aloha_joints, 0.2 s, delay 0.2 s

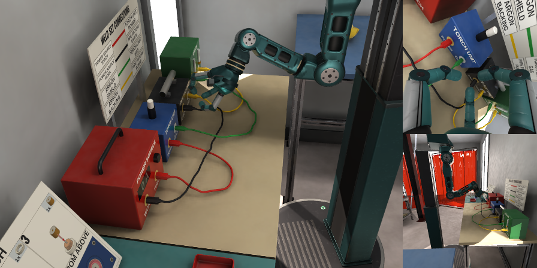R joints 13 -6 124 32 -91 57, 478 -41 177, 71 -22 -67, 7 -92 38, 34, tips 0 -26 136, 22 12 136, -21 12 136. Torso joints 835. Base. Camera 543 1099 943, -5 -78 -62, -99 10 -5
[0.229, -0.107, 2.167, 0.557, -1.585, 0.999, 0.23, 0.000, -0.026, 0.136, 0.022, 0.012, 0.136, -0.021, 0.012, 0.136, 0.835, 0.000, 0.000, 0.000]

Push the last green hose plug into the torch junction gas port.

done
